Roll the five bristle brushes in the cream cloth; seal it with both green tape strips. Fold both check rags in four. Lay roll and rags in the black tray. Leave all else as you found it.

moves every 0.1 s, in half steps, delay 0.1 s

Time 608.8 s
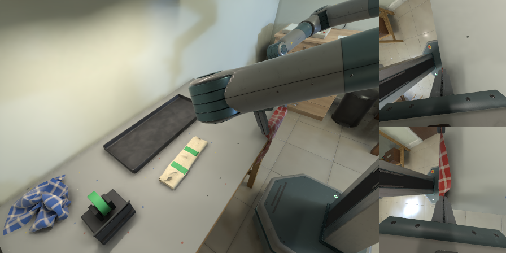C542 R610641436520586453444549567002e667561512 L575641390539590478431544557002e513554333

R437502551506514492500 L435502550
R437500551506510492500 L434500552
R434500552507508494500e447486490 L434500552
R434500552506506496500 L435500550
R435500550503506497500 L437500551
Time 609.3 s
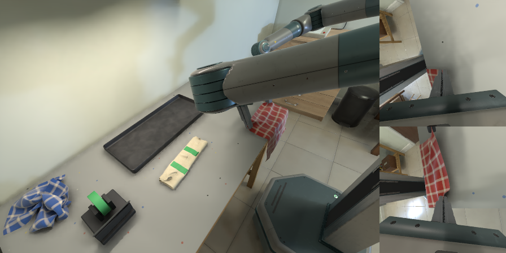C542 R596641447521587455454550574002e657560510 L560641401539589478431544557002e513552339

R437500551503506497500 L437500551
R437500551 L436500553e512496549
R436500553503504499500 L435500550e513494551
R437500551 L435500550
R438500547503502499500 L440500548
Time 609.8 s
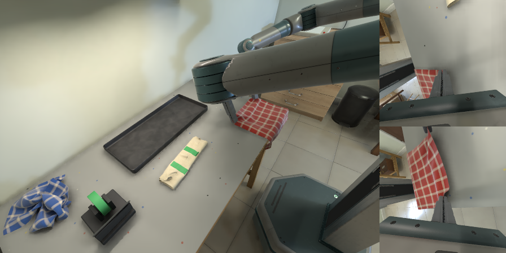C542 R581642459522587455458550576002e646558507 L546642413539589478431544557002e515551348

R444500543 L444500543
R452500536 L453500539
R463500530 L461498529
R473500521 L475498522
R486498513 L484498513
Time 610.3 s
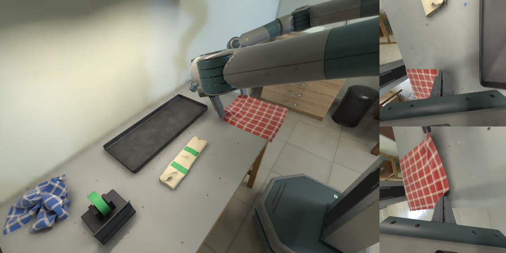C542 R569642468522587456459550577002e636558501 L534642422539589478431544557002e518552357

R493498506
R497498501
hold
hold
hold
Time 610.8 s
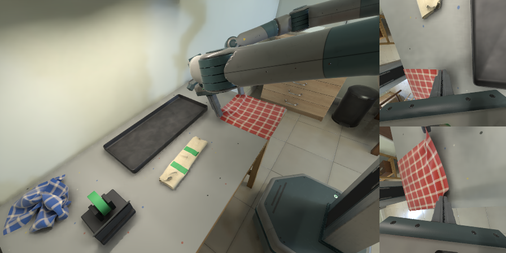C542 R567642470522587456459549577002e634557500 L531642424538590478431544557002e519552359

R501496498 L499496497
R498494495501500503500 L497494497
R495488491500498504500 L492488492501500503500
R492484488499494508500 L491484492
R490478487498492510500 L488478488503500503500
R489474484497492512500 L486476487503500503500
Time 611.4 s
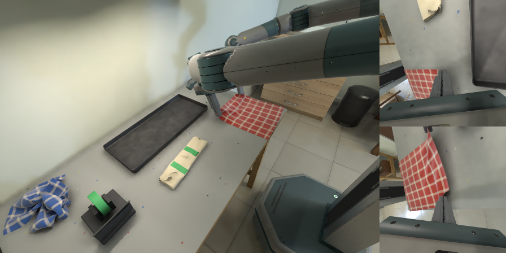C542 R565641468520588456456548576002e634557501 L530641423537590479430542558002e518551358

R489472484499492513500 L487472486505498504500
R492470483499490513500 L487470486504498506500e486476481
R494468484501490513500 L490468487504498506500e486474481
R496468483500490515500 L492468488504500506500
R498468484500492515500 L494470489504500506500
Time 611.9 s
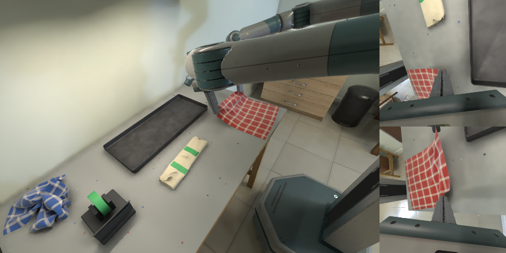C542 R563635465515589457446544572002e636554503 L527635420534592482428538558002e515546353

R499468487500492515500 L496468489506500507500
R500470489501494513500 L498470490506500507500
R502472490500494511500 L499472491505500504500
R501480492501494509500 L499478493503500503500
R502486494 L500484496
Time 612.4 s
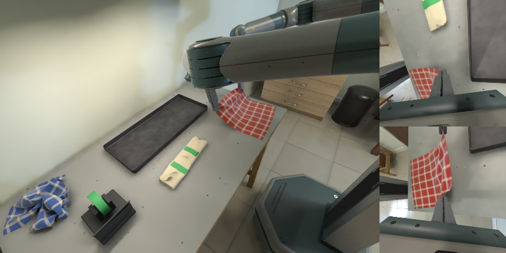C542 R563629463508590458438538569002e640552506 L526629418530594485426532560002e512541347

R502492496 L502492496501500503500
hold
hold
L503498499
hold
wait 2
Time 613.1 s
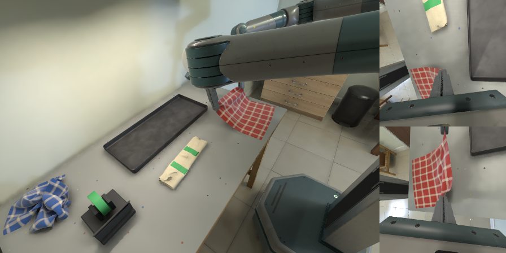C542 R563628462507590458437537568002e641551507 L526628418528595486426531560002e512540345

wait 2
R503498499501498503500 L503498497502498501500
R505498498502496505500 L507496494
R509496495503494508500 L510494491503496503500
R512494492503490508500 L516492487502496505500
R516492489504486511500 L521490483503494508500
R519490486506482516500 L527488479505494509500
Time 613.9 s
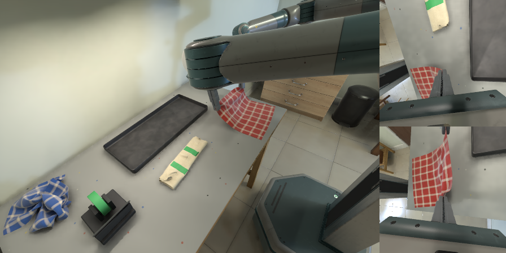C542 R564627462505591459433533567002e643551508 L527627417527595488425529559002e511540343

R522492485507480518500 L530488476506492511500e491484470
R524492484509478519500 L533486475506492511500
R525492482509476519500 L535488474506492511500
R527492483509474519500 L535488474506492511500
R527494483509474519500 L536492472506492511500
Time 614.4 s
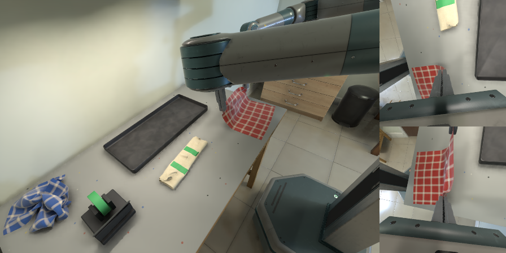C542 R568626459499594465420520557002e649550510 L533625412520598493419520555002e509536336

R527496483511476520500 L538492473508492512500
R529500482512476518500 L538496473508494512500
R529500482513476516500e522492509 L539498475507496514500
R531502483513474514500 L538500477507496514500
R530504485515474515500 L540504478508498512500
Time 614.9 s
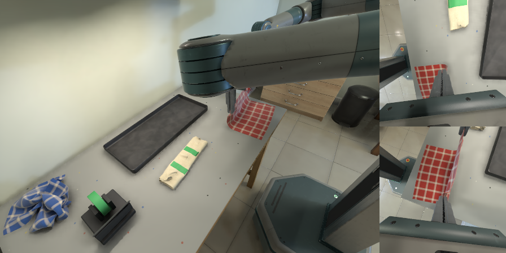C542 R574626456491596472409504542002e655550513 L541624407510599499415509552002e508535330

R533510484515474515500 L539508475508498512500
R534512482516474513500 L541512476510500513500
R534514482517474512500 L541516476509500515500
R536516483517474512500 L540520478509500515500e504520506
R534520482515474511500 L540522478507500514500e504522511
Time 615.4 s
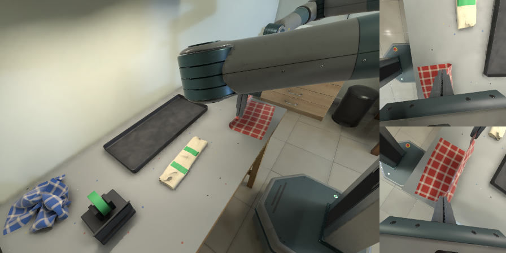C542 R581628452485597481403490523002e659549514 L549626402500600505414497551002e508538328

R536524483516474509500 L540526478506500511500e506526511
R534524482517474507500 L539528480506500511500
R533526484517474507500 L537530481506500511500
R531528483515476506500 L535532480506500511500
R531530483515478504500 L535534480506500511500
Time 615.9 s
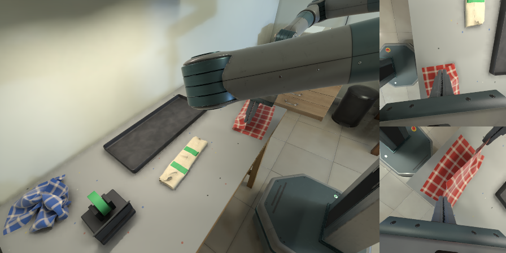C542 R588633449481598489402481502002e661552514 L558632398491599510415487551002e510544330

R531532483515480504500 L533536479504498511500
R531532483514480504500 L532536481505498509500
R529532484512482503500 L530536480503500508500
R525530487510484502500 L529534482504500506500
R523526488510488502500 L523528486
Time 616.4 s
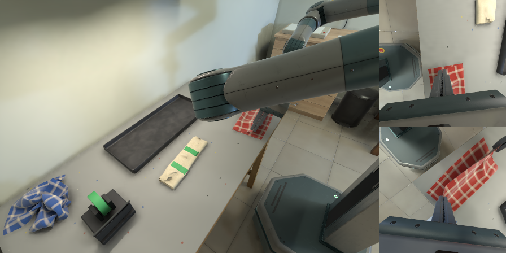C542 R594640446479598496404478485002e661557513 L565640394483598513416479550002e513554333

R519522491508492501500 L518524488503500503500
R514514493506494501500 L512516492
R509510495 L507510494
L503504497
hold
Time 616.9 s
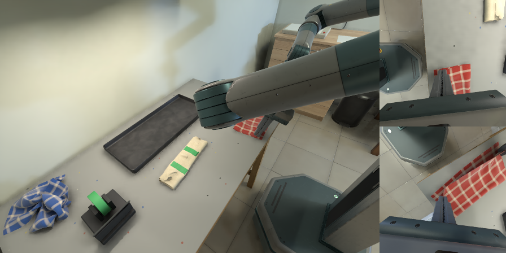C542 R598645444478598500405479477002e661560511 L568645392481597514416476549002e515560333

L503500499
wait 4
R503498497 L502500496
R506498496 L502500494
R511500496 L505500493502500501500
R511500496500498500500 L506500492
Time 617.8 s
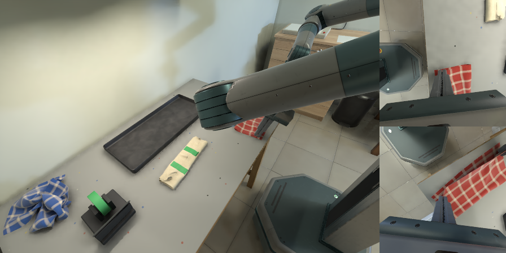C542 R599645444478598500405479477002e661561511 L569645392481597514416476549002e515561333

R511500496 L506500492
R508498497 L506500492
hold
hold
hold
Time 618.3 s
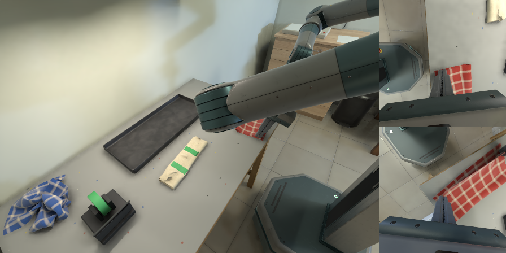C542 R600645443478598500405479476002e662561511 L570645391481597515416476549002e516562332

hold
hold
R502498501
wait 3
R502500501502500501514 L503500497500498500514
R506500501 L504500495500498500515
R511498500 L509498493
R516498503500500500511 L515496491500500500510
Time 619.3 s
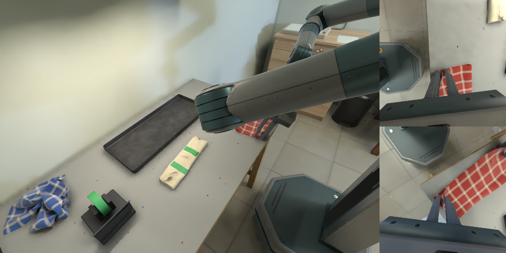C542 R601646444478598500405479476016e663561511 L570646390481597515416476549017e516562332

R524496504 L523496486e503504512
R534494506500500500503e528488512 L528494481500500500503e505508513
R539488506 L532488477
R538482508 L532482477
R531472505 L527472479498500499500
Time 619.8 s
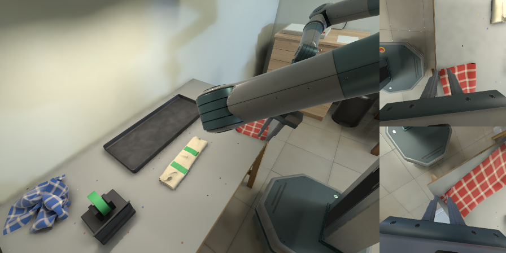C542 R607644445478597500405478476030e668560513 L575644387481597515416476549030e517564334

R523464503499498497500 L518464484497500497500
R513458499499498493500 L509458489493500495500
R508456497499498491500 L501456492494500493500
R502454494500500489500 L498456495492500492500
R501454494498500488500 L495458496491500490500
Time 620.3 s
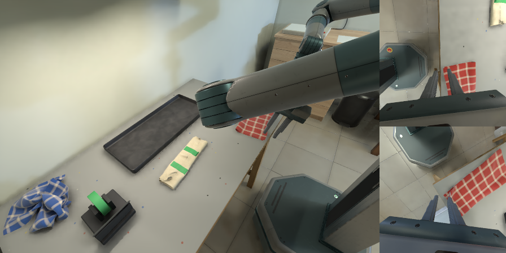C542 R610636446481598499405481475030e670555515 L578636384484598512415480549030e516561335

R498456495498500488500 L494458498491500490500
R498460495498498488500 L496460498491500490500
R498468495499498491500 L496468498494500493500
R498476495501500494500 L499476497496500494500
R502486496
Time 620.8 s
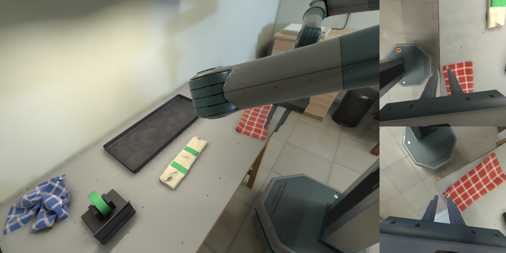C542 R610628445489599499404489475030e664549516 L577628384491599507414489550030e513553334

R501494498501500498500
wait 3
R503498499
hold
R501500498
R496506498501502498500
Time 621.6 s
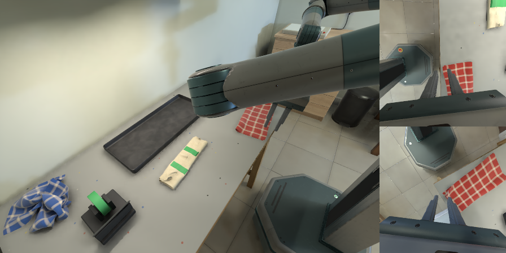C542 R610627445490599499404490475030e662547516 L577627384492599506414490550030e512551334

R491516496500502496503e481504494
R485528496501504494500e472510490
R480538496501506492494
R478544495501506492500
R480546496501506492500
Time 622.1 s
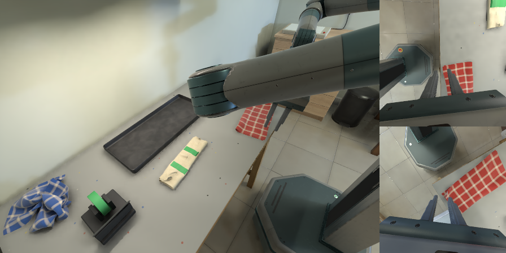C542 R607631445493600499403493477031e658549514 L577627384492599506414490550030e512551333

R480546496501506494500
R484546497501504494500
R486548496500504496500
R493542497
R494532498
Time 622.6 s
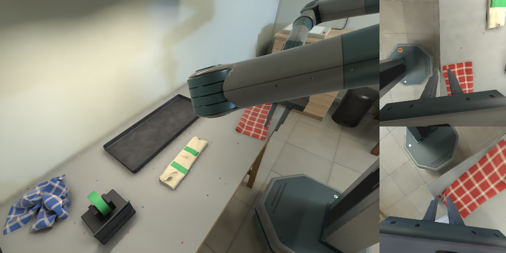C542 R603642444499600500402499481027e653555510 L577627384492599506414490550030e512551334

R498518499500500500500
hold
hold
hold
R501500498500500500503
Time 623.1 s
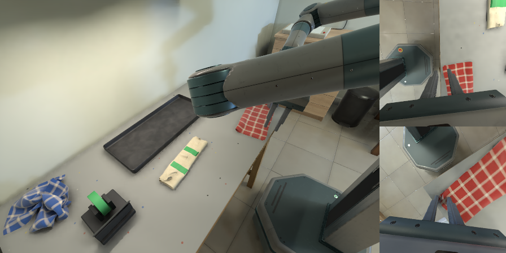C542 R602646444500600500402500481027e652558509 L577627384492599506414490550030e512551334

R501500498500500500503
R501498498500500500490
R500498500
R498498499500500500485
hold
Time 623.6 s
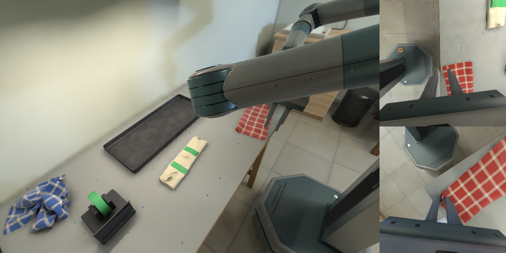C542 R602647444500600500402500481015e652558509 L577627384492599506414490550030e512551333

R498498499500500500494
R498498499
R498498499502500501497
R499500497
R499500497
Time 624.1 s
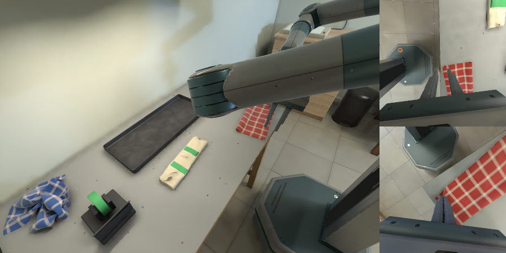C542 R601647444500600500402500481002e652558509 L577627384492599506414490550030e512551333

R499500497
R498498499
hold
hold
hold
hold
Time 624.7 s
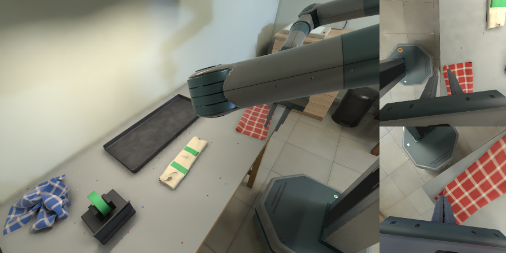C542 R601647444500600500402500481002e651558509 L577627384492599506414490550030e512551333

R501500498
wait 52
R501496498500500496500
R501494498501500494500
R501490498502500486500
R503490499504500480500
R501488498504500476500
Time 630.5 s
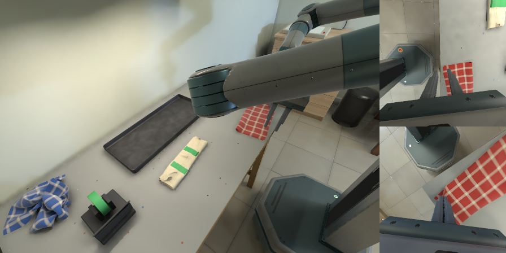C542 R601646444503600501402503481002e649558508 L577627384492599506414490550030e512551333

R503486499505500474500
R501484498506500472500
R503484499504500471500
R503486499504500471500
R502486501504502476500
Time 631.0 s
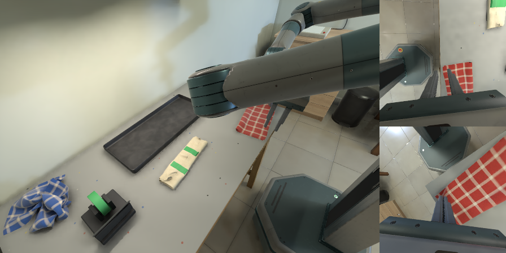C542 R601644443523597504404523482002e637555503 L576627384492599506414490550030e512551334

R503488499504500480500
R503492499504500486500
hold
hold
hold
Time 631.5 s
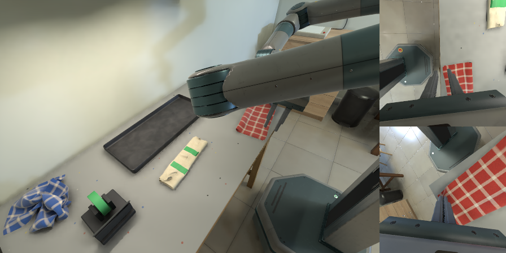C542 R601642444536593507409537483002e631555499 L576627384492599506414490550030e512551334

L502498501
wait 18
R502498501502500496500
R502498501501500494500
R503498499501500487500
R503498499503500484500
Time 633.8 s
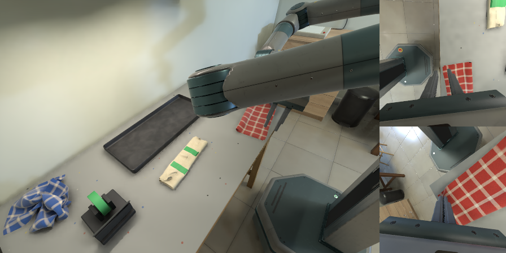C542 R601642444538592507409539483002e630555499 L576627384492599506414490550030e512551334

R503500499504500480500
R503498499505500478500
R503498499505500478500
R503498499504500480500e466502472
R504498502503500484500
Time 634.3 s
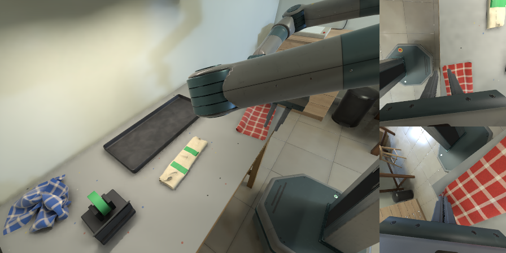C542 R601642444551585510416552484002e624556494 L576627384492599506414490550030e512551334

R502498501502500490500
R503498499501500494500 L503498499
hold
hold
hold
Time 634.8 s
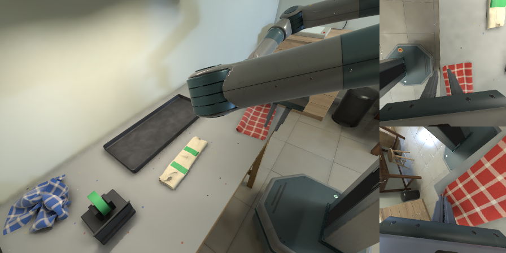C542 R601642444558581511421559485002e620556490 L576627384492599506414490550030e512551334

R504498502500500500506
R508496501500500500524
R512492503
R514490502500500500508
R513490501
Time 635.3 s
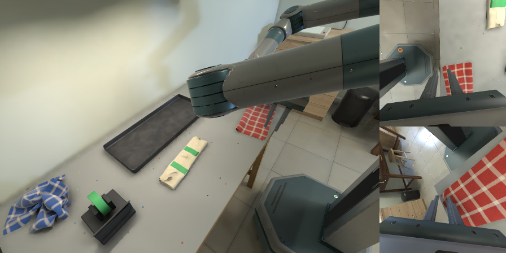C542 R602641444558581511421559485026e621556491 L576627384492599506414490550030e512551334

R511492500
hold
R504496500
hold
hold
hold
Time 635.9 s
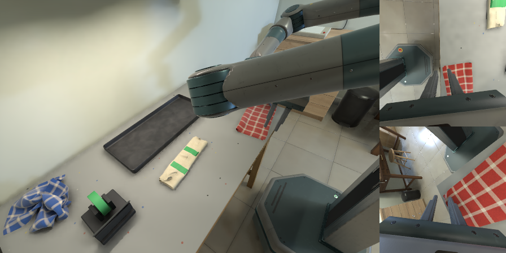C542 R604640444558581511421559485034e622555492 L576627384492599506414490550030e512551334

R503498499501500503500 L499498502500506500500
R504500500500500504500 L496498505500512500500
R504500500499500508500 L487498510498522499500
R506500501498500510500 L479500517496532498503e491464496
R506500501497500512500 L474500524496540498500e490458498
R508500501497500512500 L474502526494544498496e489458500
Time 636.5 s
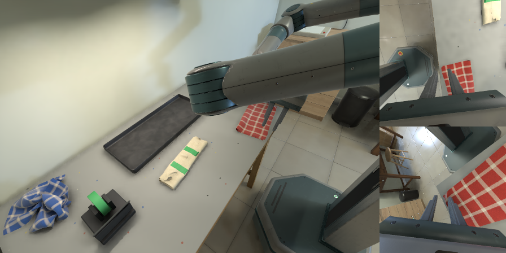C542 R604640444555583510419556485034e623555494 L574627385493600506420491560033e511548333

R506502501499500513500 L474502524494544498500e490464498
R506502501499500513500 L474502524494544498500e493468501
R507502499498500514500 L475504522497546497500e497468503
R506502501496502514500 L474504524497546497500e495470502
R506502501496500514500 L477504523497546497500e498474506
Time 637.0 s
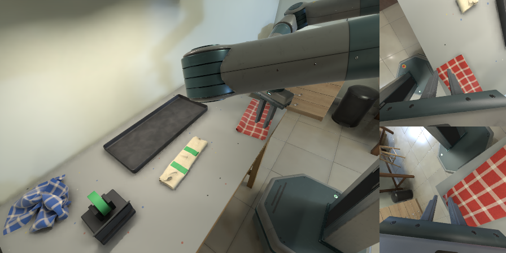C542 R605641444547588509414548484034e628554498 L568628391497600504444495583029e509540333

R506502501497500512500 L477504523497544497500e499476508
R506502501499500513500 L478506521497544497500
R506504501499500513500 L478506521497544497500
R506504501499500513500 L480506522499546497500
R506504501497500512500 L481506520497546497500
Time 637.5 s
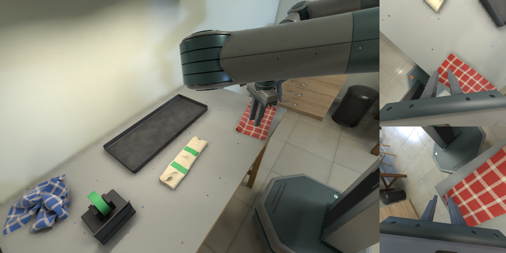C542 R606641445538592507409539483034e633554501 L563630396501600502475499597029e509535335

R507504499496500514500 L481506520497544497500
R504506500496500514500 L479506519497544497500
R504506500498500514500 L481508518499544497500
R504506500499500513500 L482508516499546497500
R504506500499500513500 L484508517499546497500
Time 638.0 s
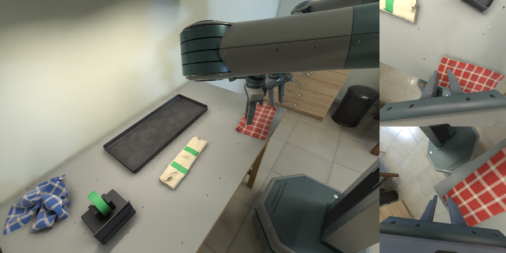C542 R607643445529596505406529482034e639554504 L558632400504600499509501600029e509532337

R503508499499500513500 L484508517497544497500
R503508499497500512500 L485510515497544497500
R503510499497500512500 L486510513498540495500
R503508499498500510500 L489508510500532496500
R503506499 L495504507501522498500
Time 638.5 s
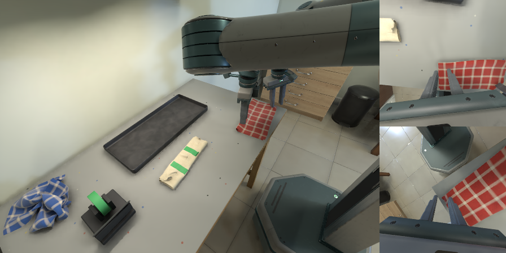C542 R607645445520598504404520482034e644555507 L554634404506600495542502591029e509531341

R502502501500500504500 L498502504500512500500
R501500498
L500498500
hold
hold
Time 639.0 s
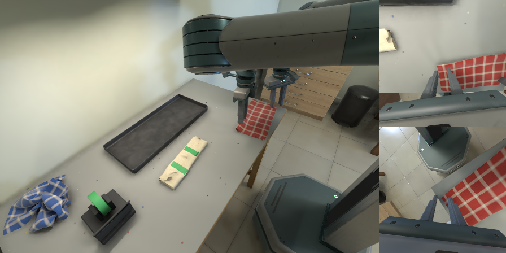C542 R607646445517599503403517482034e646556507 L553635405507600494551501586029e510531342

R499486497500500500503
R497474492500498500497 L501500498
R484456476500490504500 L501502498
R475446457501480509492 L501504498e500498504
R461448440501470513500 L503506499
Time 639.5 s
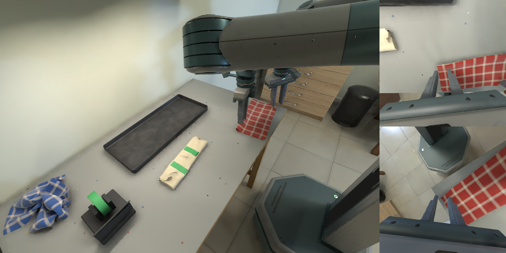C542 R606641443515599504404516479029e644554507 L553635405507600494551501586029e510531342

R455458426500464515500 L503506499
R452474420500462515500e424492459 L503506499
R451484418500460515500 L501506498
R449492415500460515500 L501506498
R448498412501460513503 L501508498
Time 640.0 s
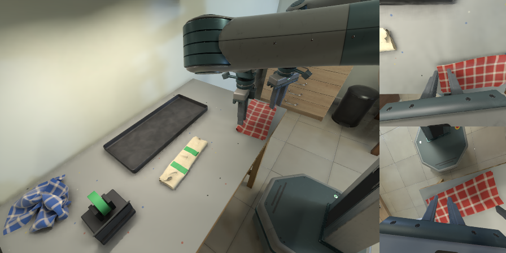C542 R596634427503600506412505453029e629552500 L553637405507600494551501586029e510531343

R447504410500460511500 L503506499
R447508410501458507496 L503506499
R447514410500458504500 L503506499
R447516412501460503500 L502506501
R448520414501462503500 L502506501
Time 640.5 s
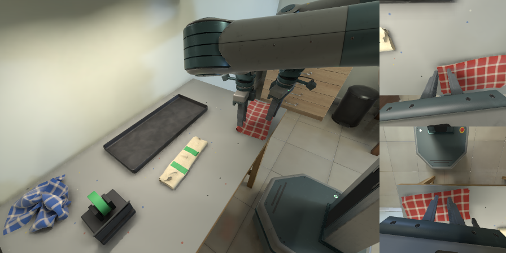C542 R584636407495600506430501428028e613553484 L553639404507600494551501586029e510532343

R451518418501464503500 L502504501
R462516436499470502500 L503504499
R476510455500480500500
R488506477500490500500
hold
